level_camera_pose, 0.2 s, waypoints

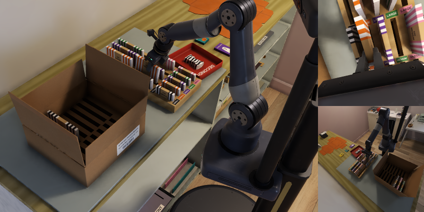R 23 994 1254, -29 93 21, 59 0 81, 14. Base. Camera 1121, 4 70 71, 100 -6 0
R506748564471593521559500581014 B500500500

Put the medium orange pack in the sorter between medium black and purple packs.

R506750564471593522559499581010
